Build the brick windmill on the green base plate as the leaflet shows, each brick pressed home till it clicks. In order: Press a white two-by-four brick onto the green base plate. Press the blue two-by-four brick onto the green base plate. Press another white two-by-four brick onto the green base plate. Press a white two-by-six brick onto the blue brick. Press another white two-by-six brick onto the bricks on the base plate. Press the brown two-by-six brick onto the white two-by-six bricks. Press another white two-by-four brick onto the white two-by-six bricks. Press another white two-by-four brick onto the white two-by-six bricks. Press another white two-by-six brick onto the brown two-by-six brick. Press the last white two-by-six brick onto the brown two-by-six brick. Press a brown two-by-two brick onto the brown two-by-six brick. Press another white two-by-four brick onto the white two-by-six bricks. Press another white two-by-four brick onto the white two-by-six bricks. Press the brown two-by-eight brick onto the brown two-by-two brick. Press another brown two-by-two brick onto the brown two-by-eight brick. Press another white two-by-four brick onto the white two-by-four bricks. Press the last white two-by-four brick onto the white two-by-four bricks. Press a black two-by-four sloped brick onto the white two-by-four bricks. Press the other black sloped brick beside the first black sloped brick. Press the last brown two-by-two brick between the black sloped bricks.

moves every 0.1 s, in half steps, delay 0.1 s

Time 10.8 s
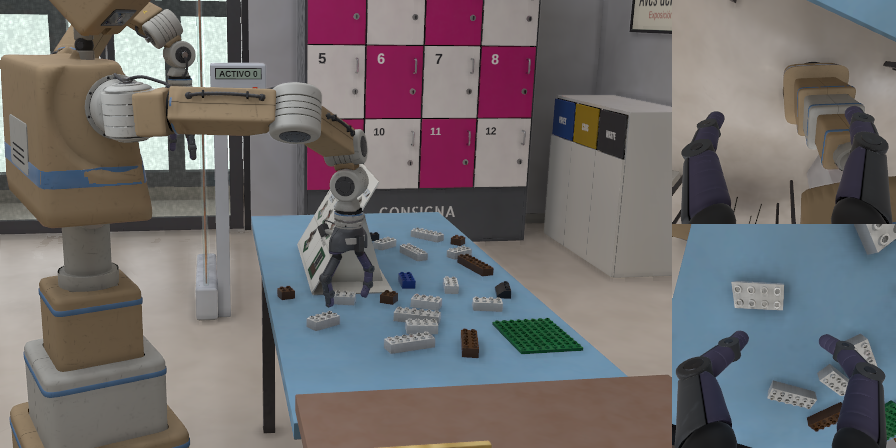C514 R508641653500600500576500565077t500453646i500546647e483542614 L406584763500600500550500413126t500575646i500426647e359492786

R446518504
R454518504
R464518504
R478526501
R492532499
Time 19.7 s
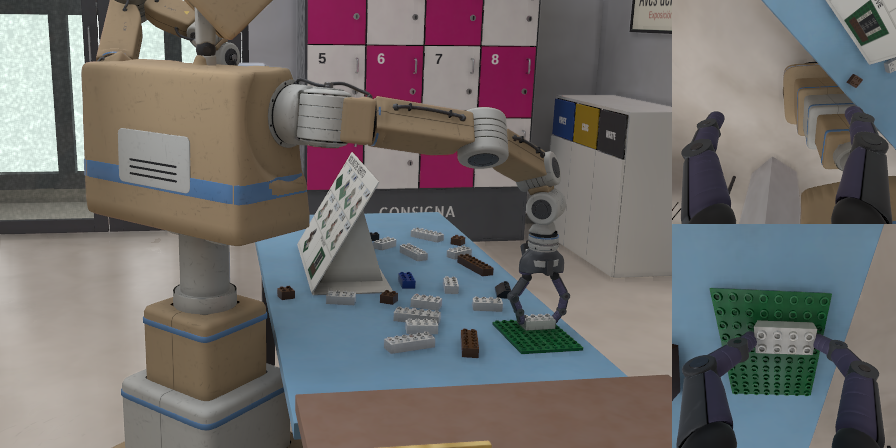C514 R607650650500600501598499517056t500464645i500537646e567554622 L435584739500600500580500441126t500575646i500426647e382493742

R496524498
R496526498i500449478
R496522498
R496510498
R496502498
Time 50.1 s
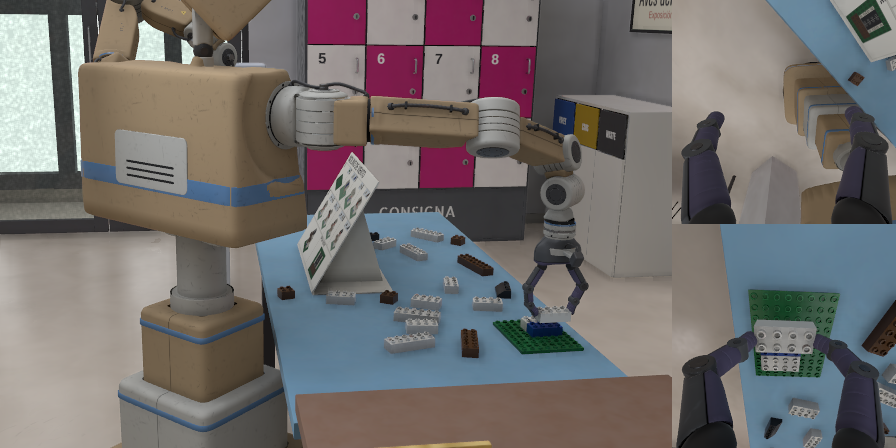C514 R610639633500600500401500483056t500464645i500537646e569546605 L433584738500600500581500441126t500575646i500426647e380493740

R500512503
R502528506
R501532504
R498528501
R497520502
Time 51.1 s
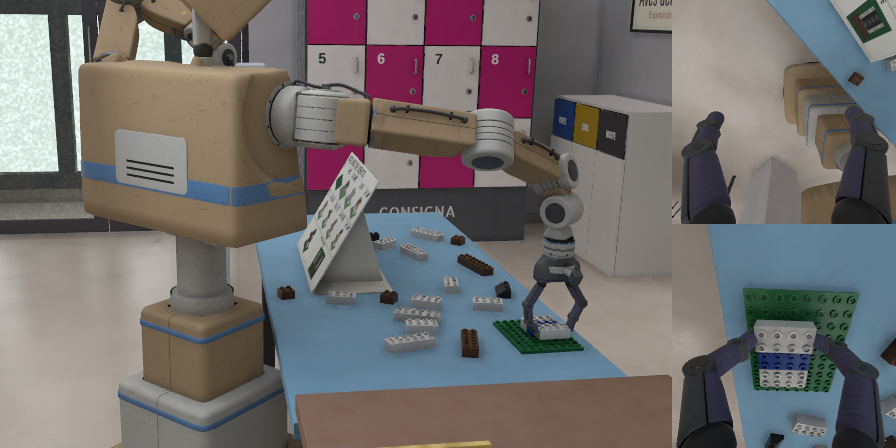C514 R611649635500600500401500483056t500464645i500537646e568553610 L433584738500600500581500441126t500575646i500426647e380493740

hold
R496496498
R494498499498498501500
R494500499
R497502500
R497504500
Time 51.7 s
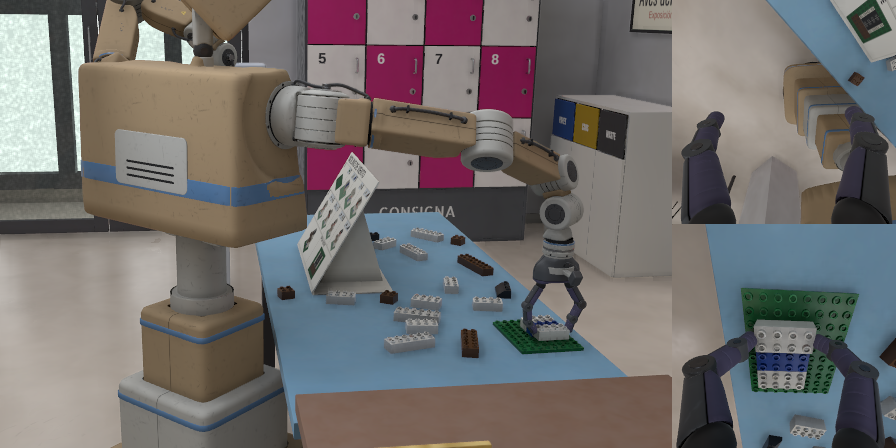C514 R610649635499600500402499482056t500464645i500537646e568553611 L433584738500600500581500441126t500575646i500426647e380493740

R496506498
R496512498
R494520499
R496522498500500500500
R494524499
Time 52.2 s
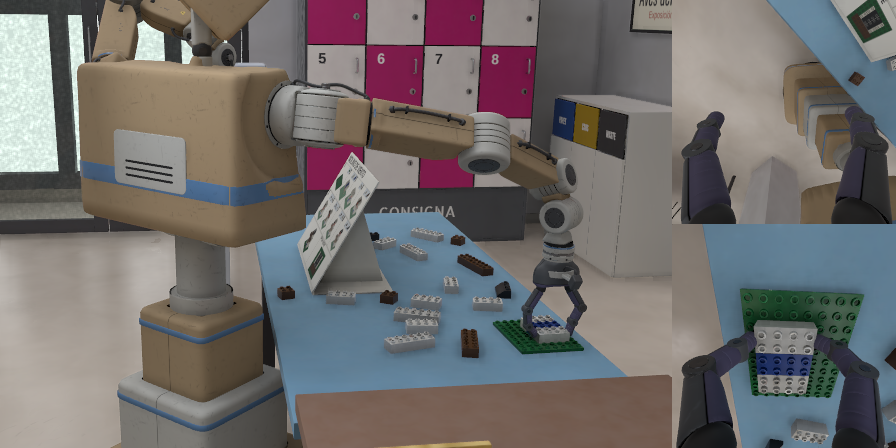C514 R611651635500600500402500482056t500465645i500537646e567555613 L433584738500600500581500441126t500575646i500426647e380493740

R494526499
R496522498
R495510496
R493502497
R496500498
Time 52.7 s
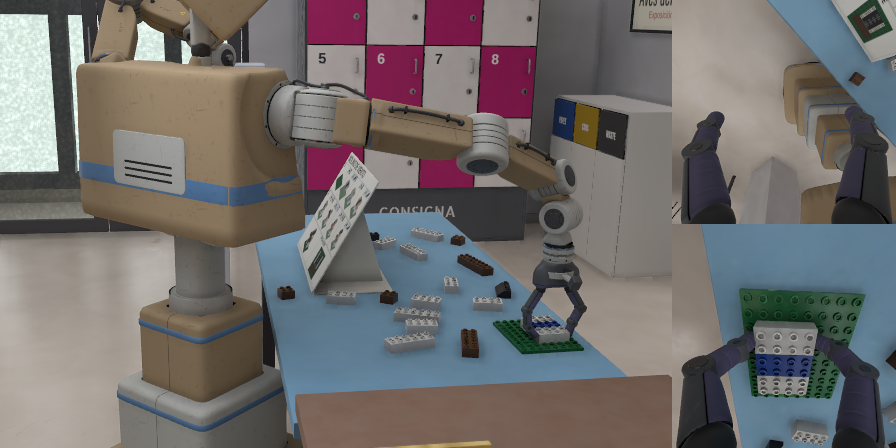C514 R610651635500600500402500482056t500464645i500537646e567555614 L433584738500600500581500441126t500575646i500426647e381493740

hold
hold
hold
R494498499t500527493i500459487
R494496499t500509498i500485498
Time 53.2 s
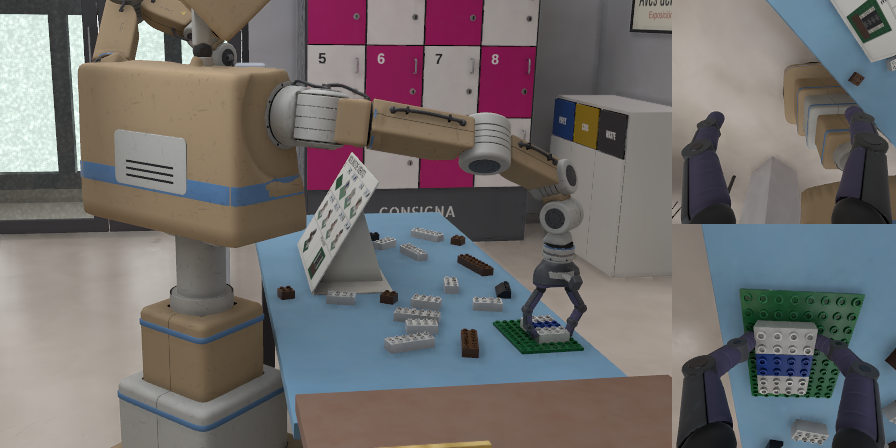C514 R611651635500600500402500482056t500464645i500537646e567555613 L433584738500600500581500441126t500575646i500426647e380493740

R496492498t500499500i500501500
R496490498t500497500i500503500
R496488498t500496500i500505500
R494486499t500483500i500516500
R493480500t500477500i500524500
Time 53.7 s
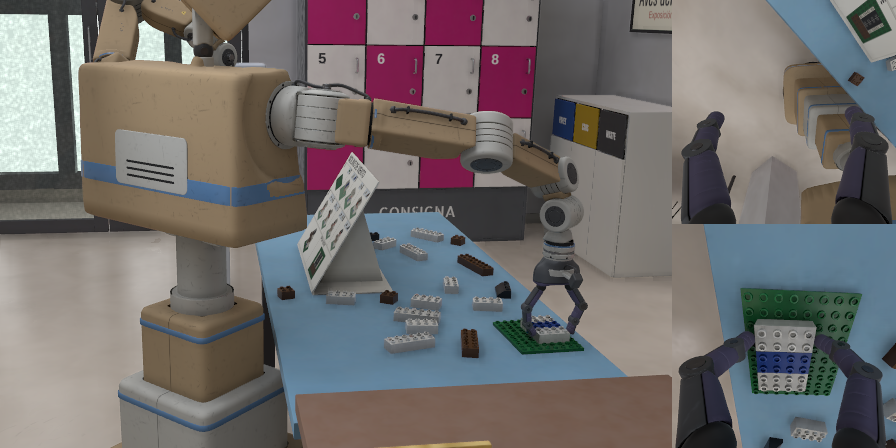C514 R610650634499600500402499482071t500457646i500544646e568553611 L433584738500600500581500441126t500575646i500426647e380493740

R488474504t500481500i500519500
R462462513t500490500i500510500
R434450521500496500500
R408460530500494500500
R389480531500492500500
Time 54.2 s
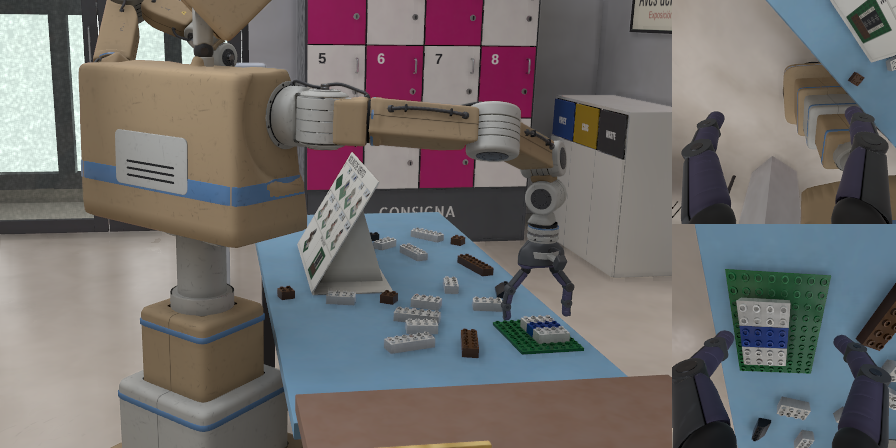C514 R598641639500600500402500480109t500437646i500563647e568547601 L433584738500600500581500441126t500575646i500426647e380493740

R381494517500490500500
R377496498501490502500
R378496475500490503500e496494464
R382498460500490503500
R383498454500490503500
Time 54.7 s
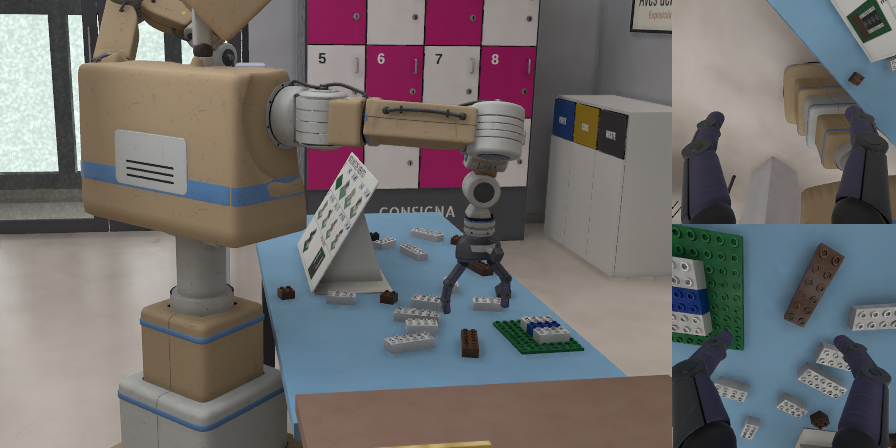C514 R570640638502600500404501472109t500437646i500563647e568546592 L433584738500600500581500441126t500575646i500426647e380493740

R384498453500490503500
R393498459500490503500
R409498463498492504500
R430498472498494504500
R454498481
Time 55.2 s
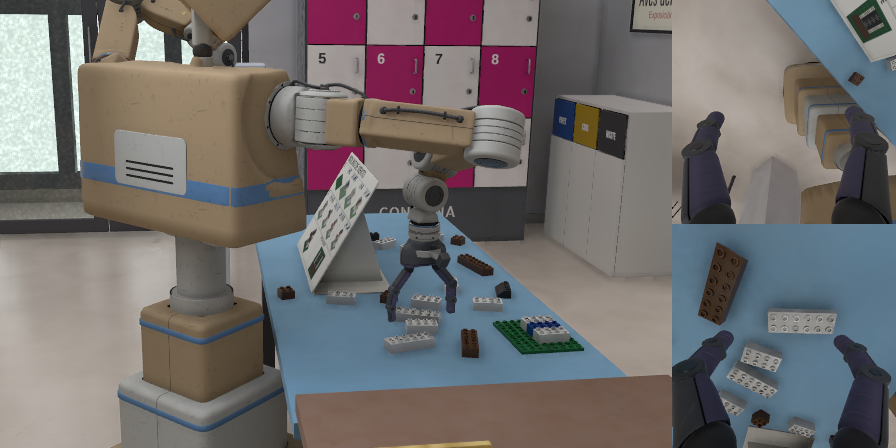C514 R543639628501600500407501464109t500437646i500563647e566548586 L433584738500600500581500441126t500575646i500426647e380493740

R476498490
hold
hold
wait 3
R500498500
hold
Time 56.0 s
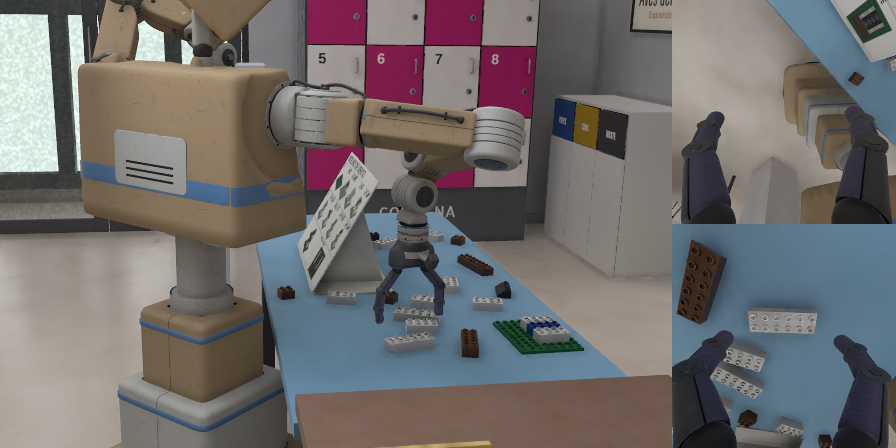C514 R539640626500600500407500463109t500437646i500563647e566549587 L433584738500600500581500441126t500575646i500426647e380493740

hold
hold
R499522498499498498500
R500546497
R499550498
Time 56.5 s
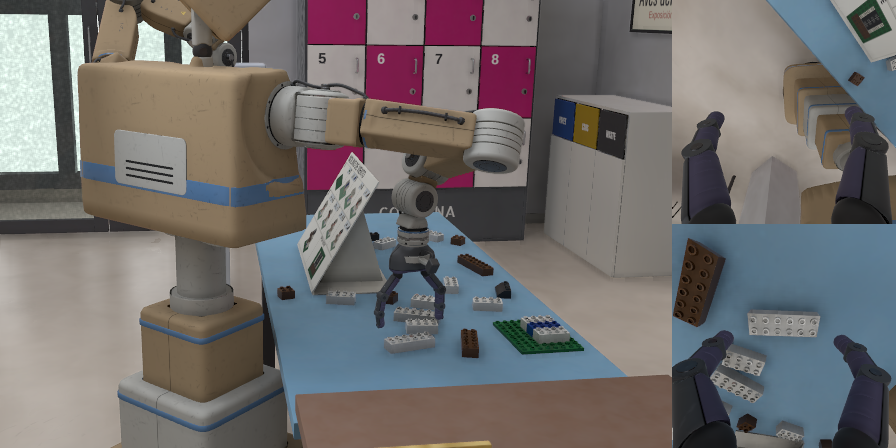C514 R539643626500600499407500462109t500437646i500563647e566550588 L433584738500600500581500441126t500575646i500426647e380493740

R499540498502500499500
R499526498
R497512500
hold
hold
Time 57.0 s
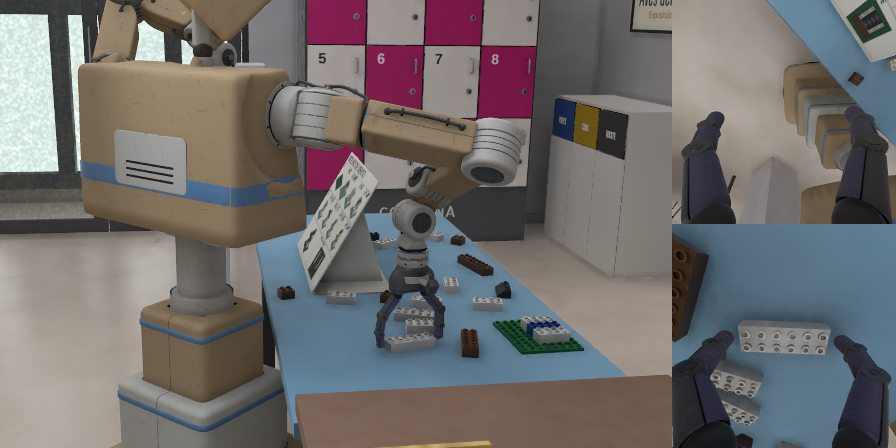C514 R539652626500600500407500462109t500437646i500563647e566555589 L433584738500600500581500441126t500575646i500426647e380493740

hold
Rt500508500i500495500
hold
Rt500506500i500495500
Rt500501500i500495500
Ri500495500
Rt500501500i500495500
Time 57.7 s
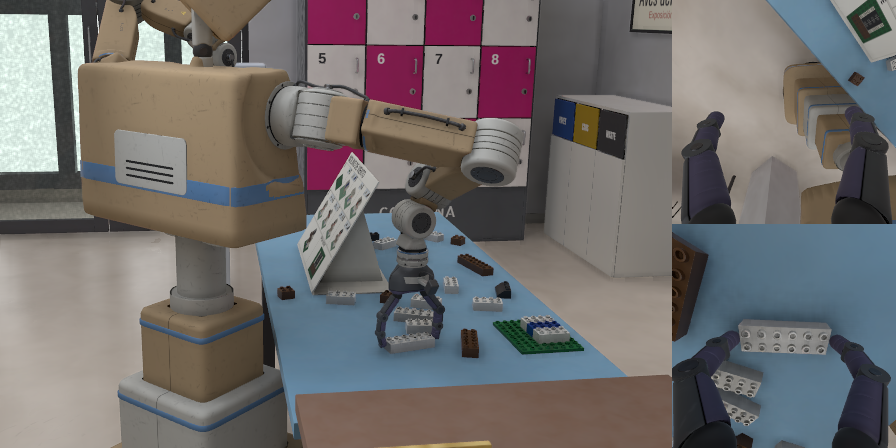C514 R539652626500600500407500462096t500444646i500556647e566555589 L433584738500600500581500441126t500575646i500426647e380493740

Rt500502500i500495500
Rt500499500i500499500
Rt500513501i500479500
Rt500528499i500459495
Rt500540495i500445487
hold
R500490500t500541493i500444484
R500476500
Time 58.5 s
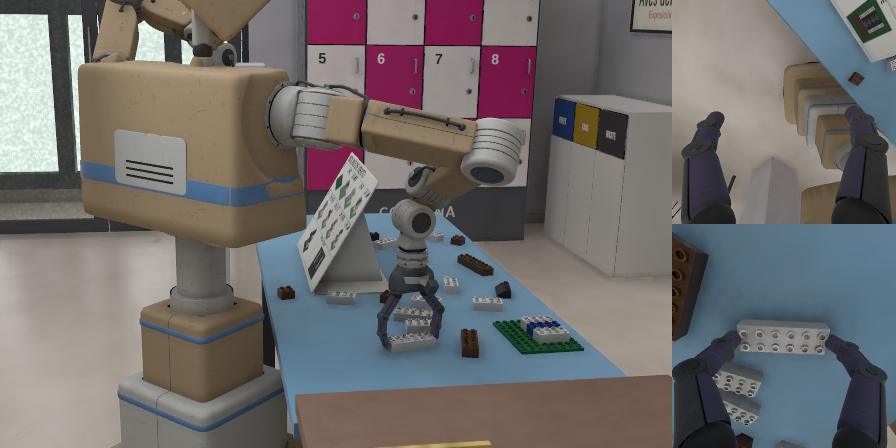C514 R539652626501600500407500462089t500446646i500551647e566555589 L433584738500600500581500441126t500575646i500426647e380493740

R510460503500496500500
R529448506500486500500
R551452512500474500500
R573468519500462500500
R584484520500452500500e500480497
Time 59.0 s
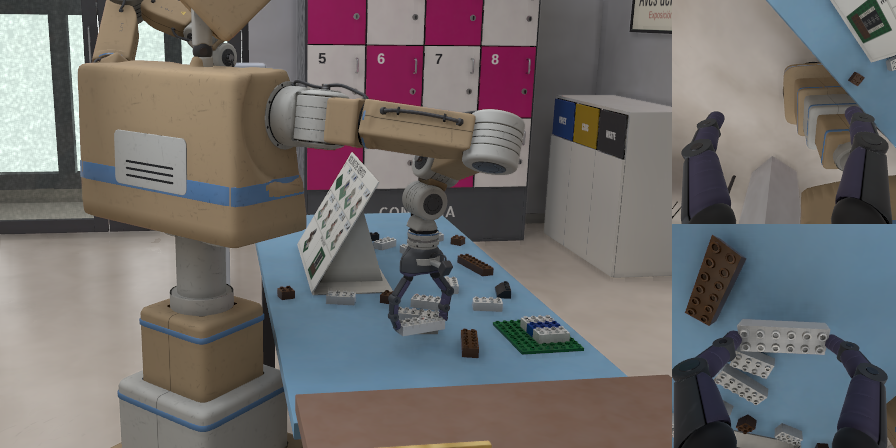C514 R548641628500600500414500450088t500447646i500552647e565549583 L433584738500600500581500441126t500575646i500426647e380493740

R589492520500446500500
R588494523499444498500
R587494521499442498500
R590494521500440497500
R590494521500442497500
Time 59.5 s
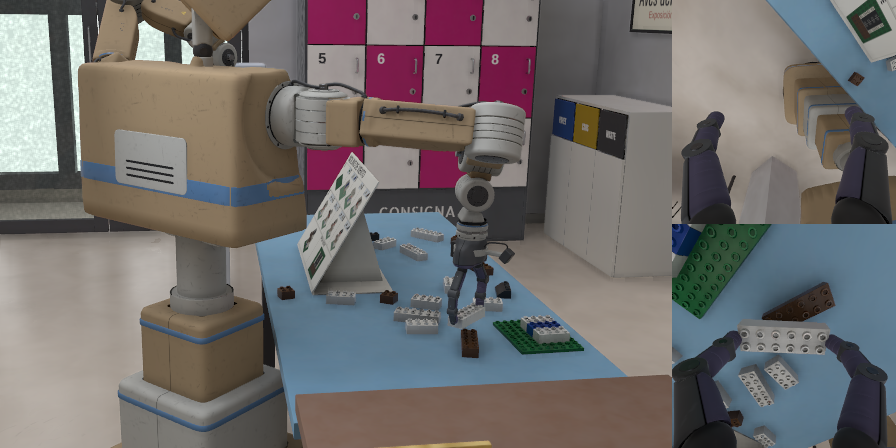C514 R573640634499600500450499414088t500447646i500552647e567546588 L433584738500600500581500441126t500575646i500426647e380493740

R587494521500444497500
R589494520500442497500
R584494520500444497500
R576494519500448497500
R561496513500458497500
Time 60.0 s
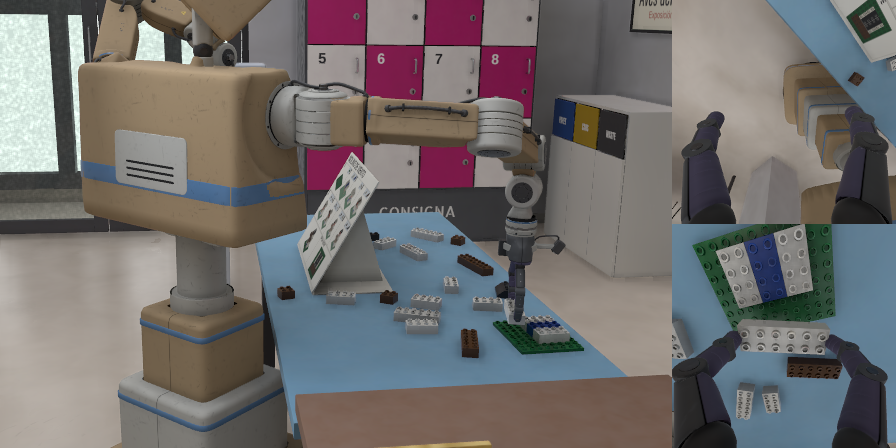C514 R594639639499600500495500400088t500447646i500552647e568546599 L433584738500600500581500441126t500575646i500426647e380493740

R544496510500472497500
R522496506500484497500
hold
R499496498
hold
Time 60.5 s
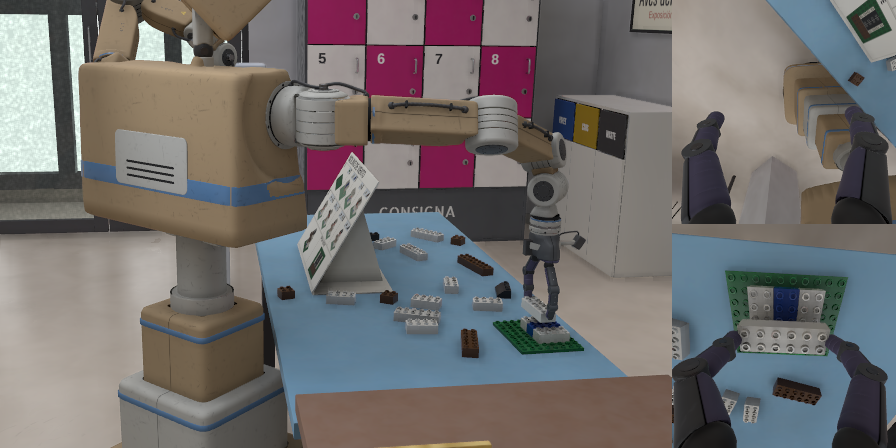C514 R605639641500600500518500402088t500447646i500552647e569546608 L433584738500600500581500441126t500575646i500426647e380493740

R497496500
R497500500
R496508498500502500500
R498512497
R497514500502500499500
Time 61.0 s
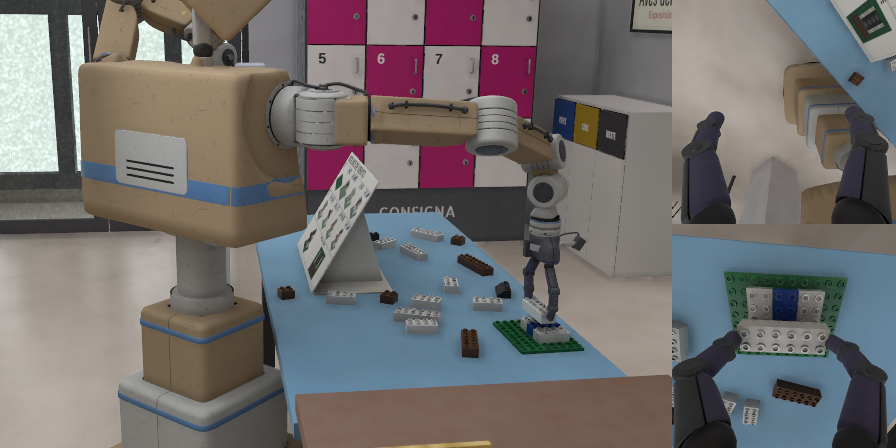C514 R605641641500600500517500402088t500447646i500552647e568547608 L433584738500600500581500441126t500575646i500426647e380493740

R497512500
hold
hold
hold
hold
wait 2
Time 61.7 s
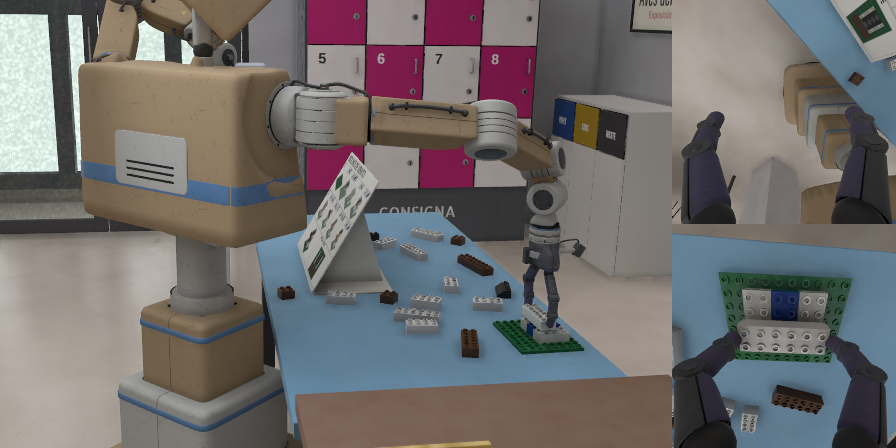C514 R605643641501600501518501402088t500447646i500552647e568548608 L433584738500600500581500441126t500575646i500426647e380493740

hold
R494496499
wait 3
R497496500501500502500
R497498500
R499502498
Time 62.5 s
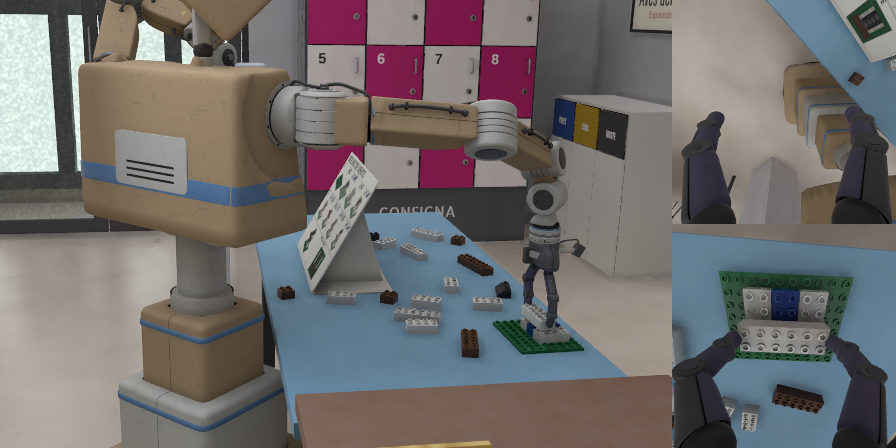C514 R605643641500600501518501402088t500447646i500552647e568548608 L433584738500600500581500441126t500575646i500426647e380493740

R499504498
R496504498
R496506498
R496512498
R496520498
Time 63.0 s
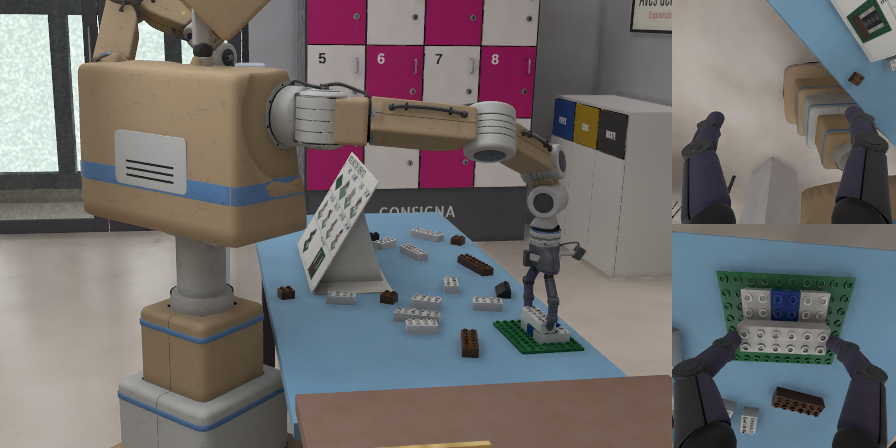C514 R605645641500600501518501402088t500447646i500552646e568549609 L433584738500600500581500441126t500575646i500426647e380493740

R496524498
R496524498
R496526495
R496520495
R496508495
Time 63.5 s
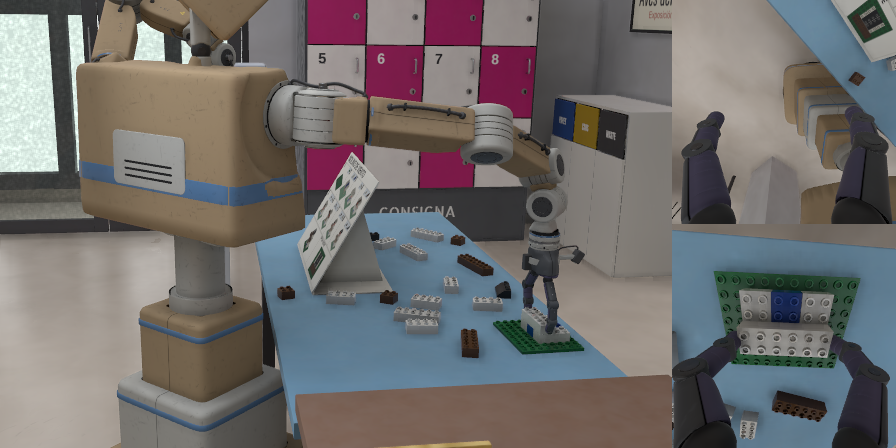C514 R605647641500600501518501402088t500448646i500553646e568551610 L433584738500600500581500441126t500575646i500426647e381493740

R496498495
R496498495
hold
hold
hold
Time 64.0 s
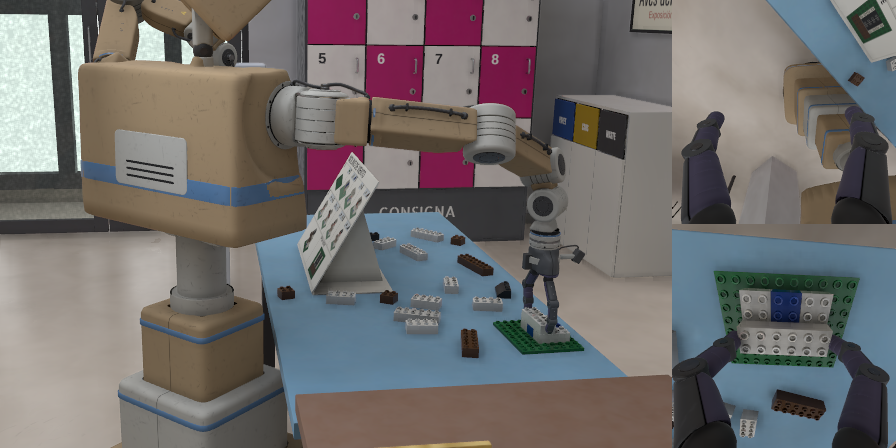C514 R605646641500600501518501402088t500448646i500552646e568550609 L433584738500600500581500441126t500575646i500426647e380493740

R496496498t500529497i500455492 L491508511500494500500t500495500i500506500e499516516
R496492498t500510500i500484500 L481522529500484500500t500490501i500507502e492534530
R497490500t500499500i500501500 L471540548500474500500t500485504i500523505
R497488500t500497500i500503500 L461554565500466500500t500497499i500504499e477554539
R497486500t500496500i500505500 L455564577500460500500t500501499i500499498e471566541
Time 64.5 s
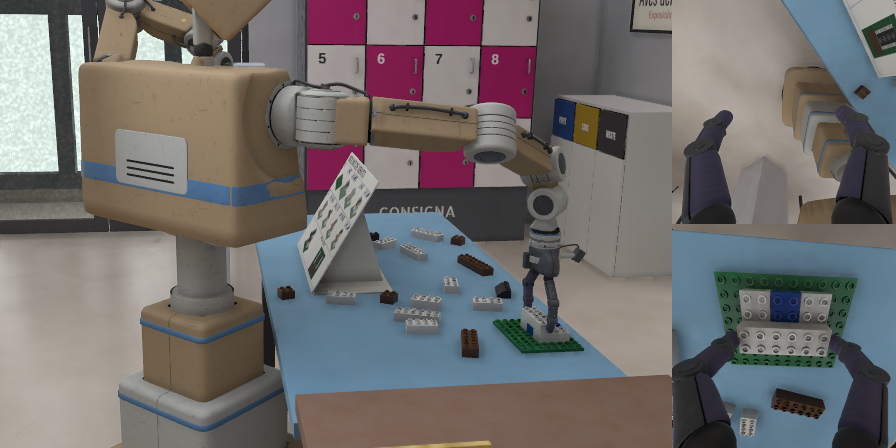C514 R605645641500600501518501402093t500445646i500555646e568549609 L428592748500600500590500456104t500562648i500442650e376502747

R496484498t500488499i500511500 L453568581500458500500t500503498i500495497
R494482499497500500500t500491500 L452568584502456499500t500499499i500499498
R491476501t500496500i500504500 L454566583503456500500t500488502i500519502e477564526
R476450508 L454566583503456500500t500498500i500501500e485564523
R457426512 L454568583503456500500e487562519
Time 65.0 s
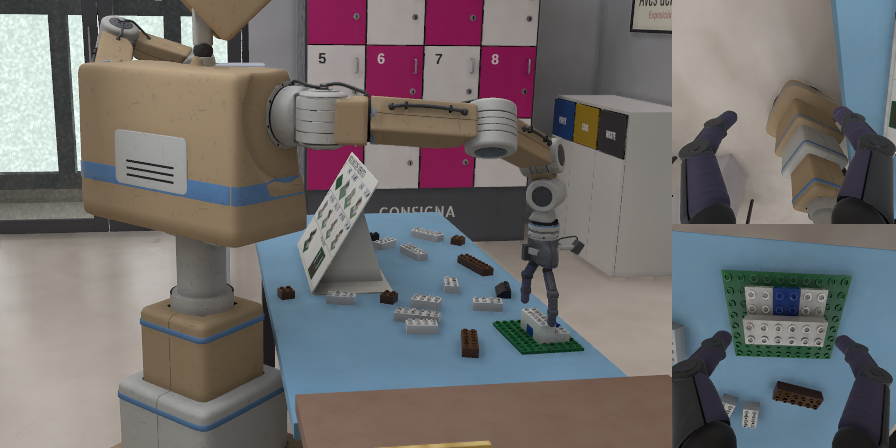C514 R604641641500600500518500402112t500436646i500564646e568547608 L417609768500600499600500492098t500559647i500445648e370516754

R434420518e500456473 L452568584503456500500e496562518
R417426526e498452484 L454568586503456500500e502564516
R410432529e495450496 L455568585504458499500e511564515
R405434529e493448507 L455568585503458498500e521562512
R404434531e492448516 L459562579502460499500e537556513
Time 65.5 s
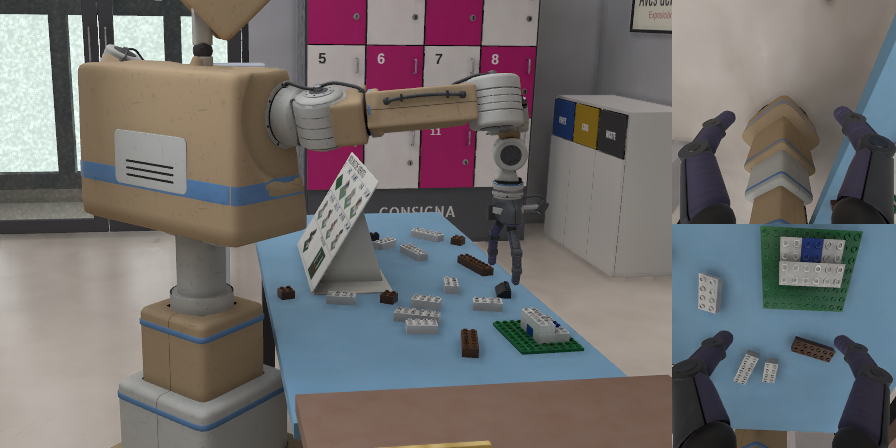C514 R585621648501600500518500402110t500437646i500563646e568535600 L405628791500600499595501532107t500562647i500438647e369533759

R404434531e490448524 L463554569503464500500
R404436531e486442532 L475538550504472499500
R405436529e483440537 L486522532504482499500
R405436529e476436542 L495508516
R405436529e472436543 L500500503
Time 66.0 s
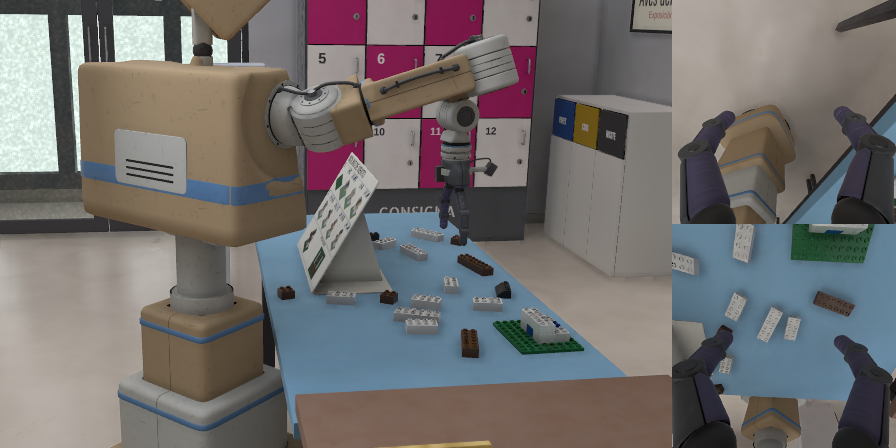C514 R560604657501600500518500402110t500437646i500563646e565520605 L397640806500600499583501555107t500562647i500438647e377544761

R404434531
R405434529e463442547
R413440526e456438542
R425450522
R443462517
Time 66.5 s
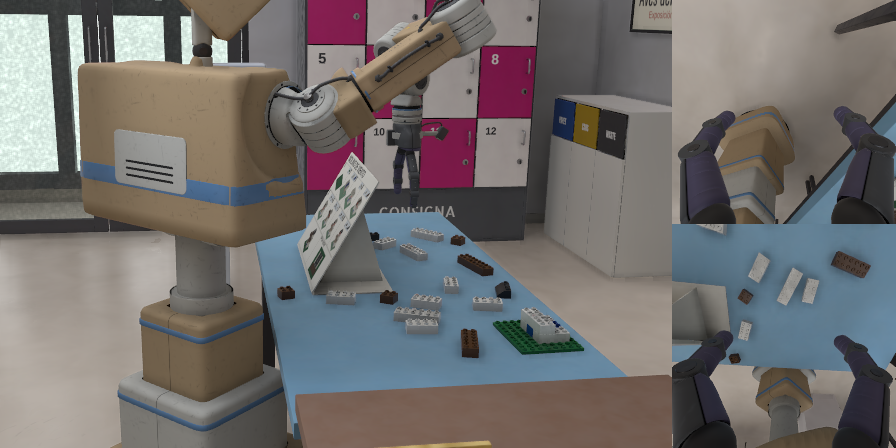C514 R534587666501600500518500402110t500437646i500563646e554501617 L397640806500600500584500555107t500562647i500438647e377545761

R463474510
R481486504
hold
hold
hold
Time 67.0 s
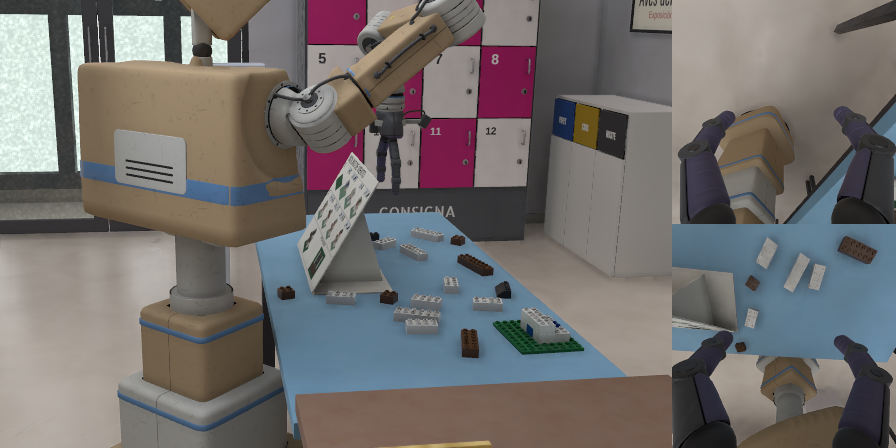C514 R529584668500600500518500402110t500437646i500563646e551499619 L398640806500600500584500555107t500562647i500438647e377545761

hold
hold
R504500495 L501496494
hold
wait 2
B500501498
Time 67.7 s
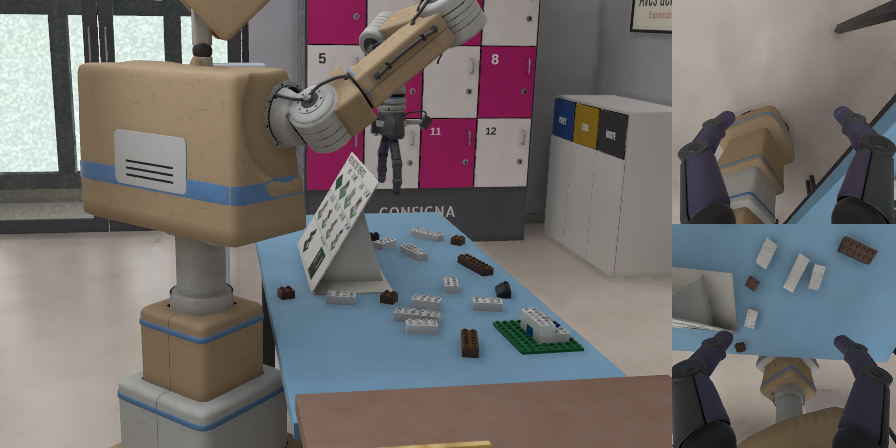C514 R530584668500600500518500402110t500437646i500563646e552499619 L398640806500600500584500555107t500562647i500438647e377545761

B500504494
B501509486
B503514478
B504519470
B504523463
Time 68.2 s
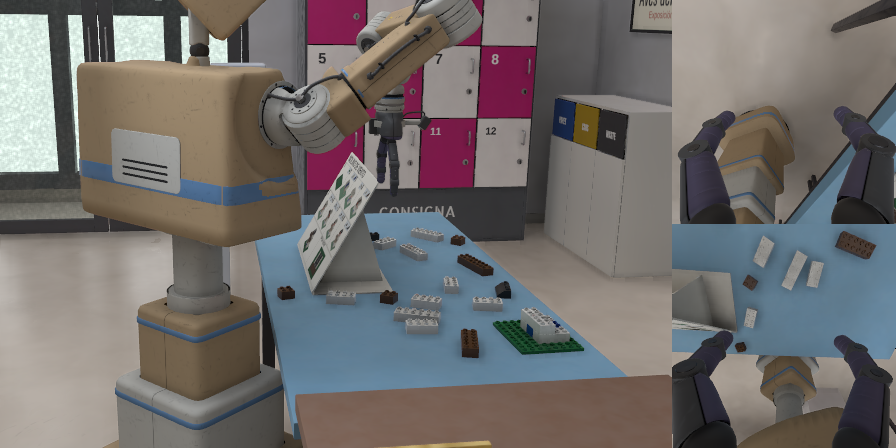C514 R528584666500600500513500401110t500437646i500563646e546499616 L403640811500600500586500551107t500562647i500438647e381545768

B505528455
B506532450
B507536444
B508539439
B509543432
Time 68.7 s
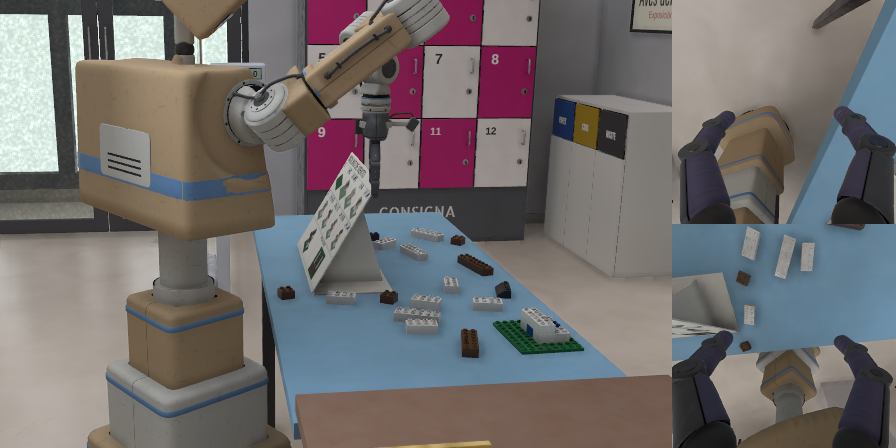C514 R520584662500600500494500400110t500437646i500563646e527499609 L424640827500600500594500534107t500562647i500438647e396545791

B509545429
B510548425
B511549423
B511552418
B511552418
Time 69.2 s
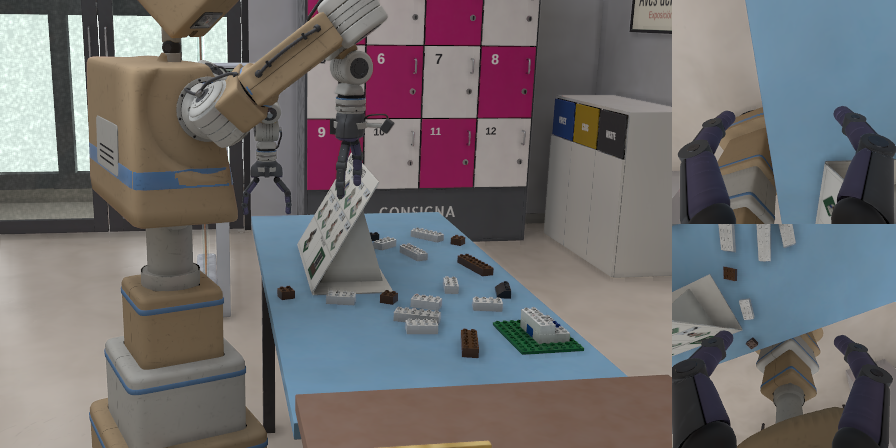C514 R506584658500600500466500406110t500437646i500563646e498499605 L461640844500600500600500506107t500562647i500438647e424545817

B512552417
B512553416
B512553416
B511551418
B510549423
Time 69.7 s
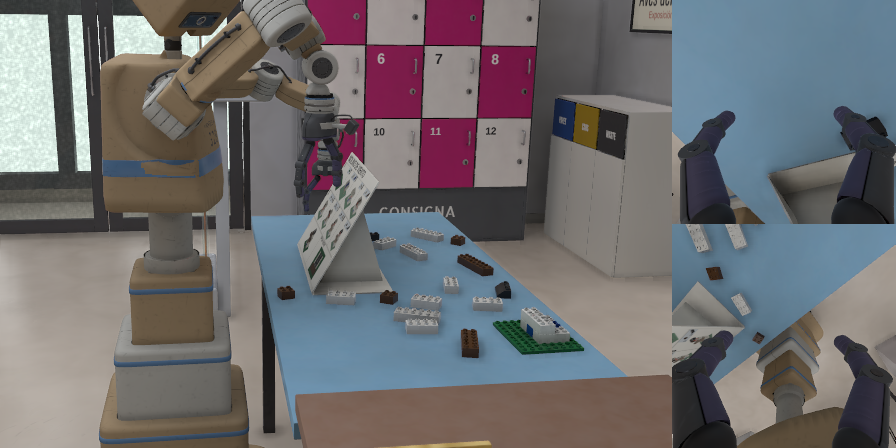C514 R492584659500600500441500419110t500437646i500563646e472499609 L501640850500600500597500478107t500562647i500438647e454545833

B510548424
B510546427
B509543431
B508541437
B508537443
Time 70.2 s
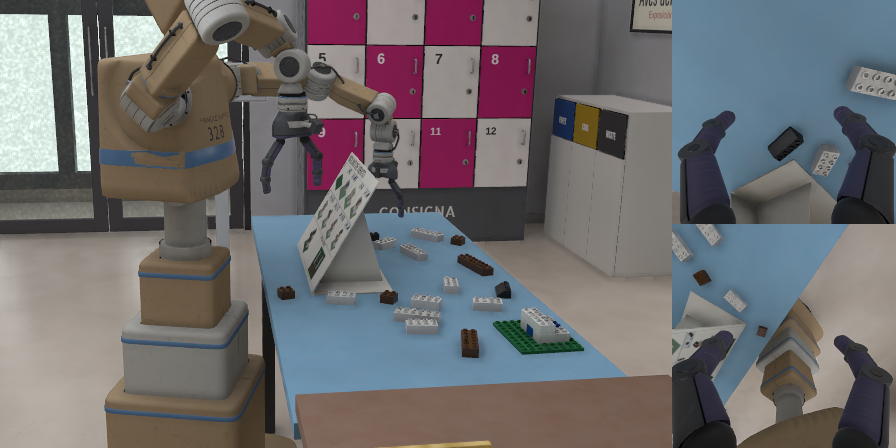C514 R479584663500600500421500439110t500437646i500563646e446499620 L540640844500600500588500452107t500562647i500438647e491545841

B507532450
B505527456
B504523463
B503519471
B502514478
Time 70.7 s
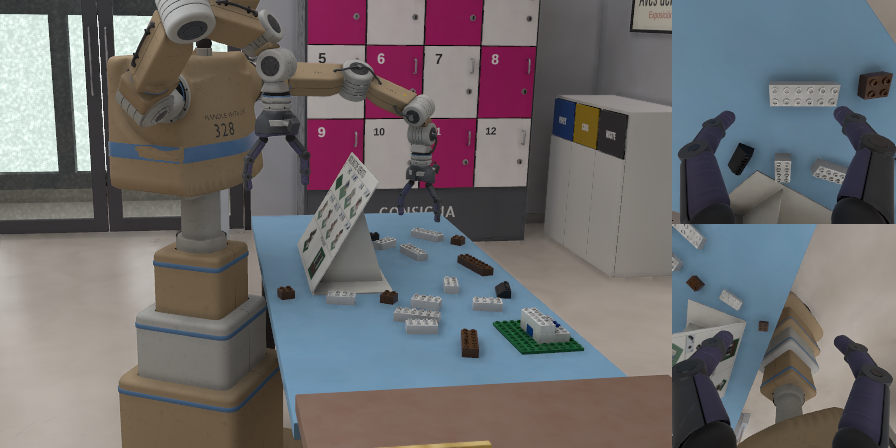C514 R471584667500600500411500454110t500437646i500563646e431499632 L565640834500600500577500436107t500562647i500438647e515545840

B501509486
B501504493
hold
hold
hold
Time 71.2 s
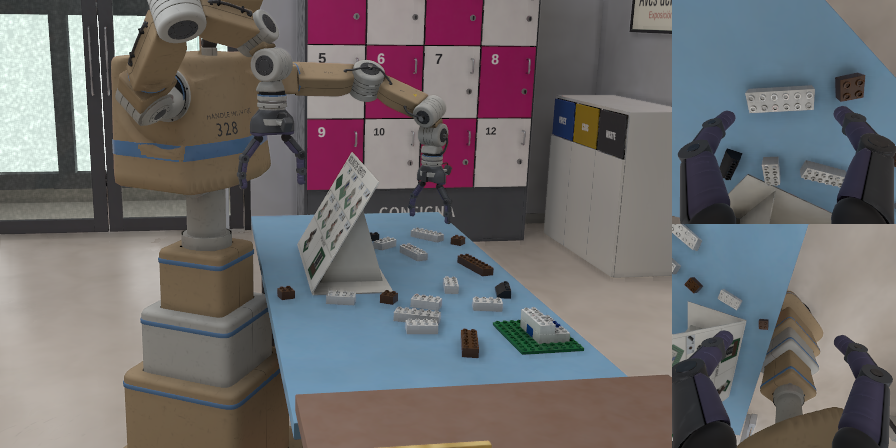C514 R469584669500600500409500458110t500437646i500563646e428499635 L571640831500600500574500433107t500562647i500438647e522545840

hold
L492522503500498500500
L488544504500496500500
L490548503
L494538502
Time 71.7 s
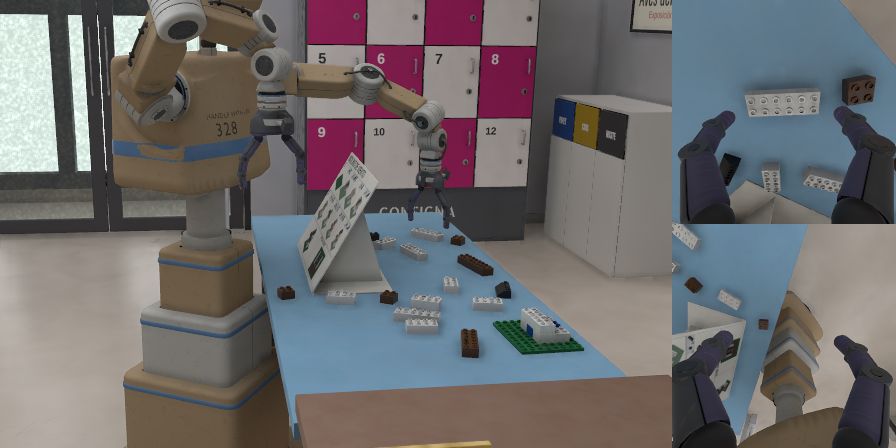C514 R470584669500600500409500458110t500437646i500563646e428499635 L570645831500600500575500434107t500563647i500438647e522548839

L494526499
L496512498
L497502500
L497498500
hold
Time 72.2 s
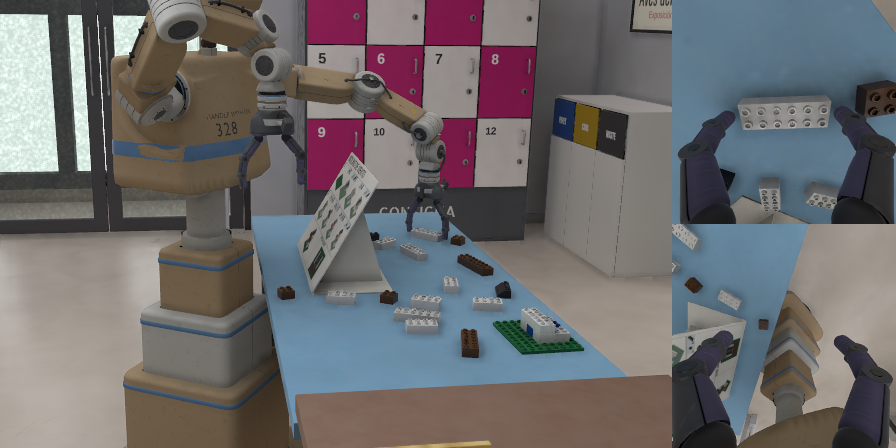C514 R470584669500600500409500458110t500437646i500563646e428499635 L569652832500600500575500434107t500563647i500438647e522553837

hold
Lt500497500i500504500
hold
Lt500497500
Lt500497500i500504500
Li500504500
Lt500498500i500504500
Lt500497500i500504500
Li500504500
Lt500497500i500504500
Lt500494500i500510500
Lt500479500i500532498
Lt500465496i500551489
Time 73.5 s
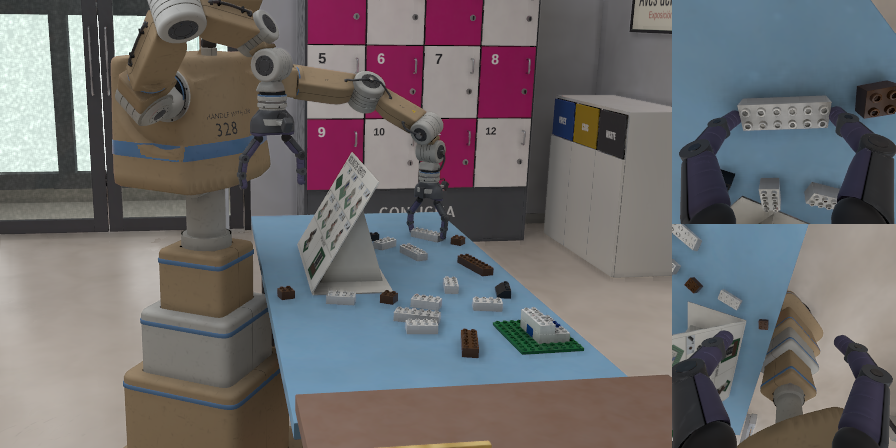C514 R470584669500600500409500458110t500437646i500563646e428499635 L569652832500600500575500434090t500555646i500448647e522553837

L497494500t500462495i500555487
L496478501t500459493i500556484
L495458506
L491440529500504500500
L489430553500510500500
L486440569500516500500e482474543
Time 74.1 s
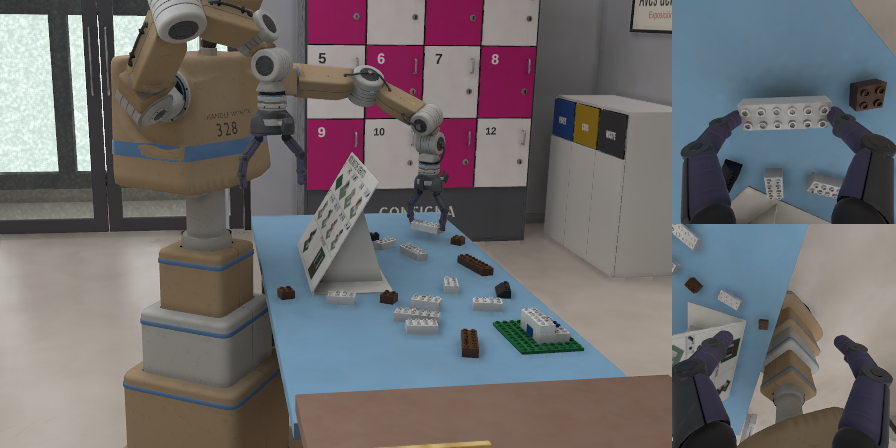C514 R470584669500600500409500458110t500437646i500563646e428499635 L569643836500600500574500432088t500553646i500449647e520545845

L484456576500520500500e481492541
L486474562500516500500
L491482541501512502500
L494490519
hold
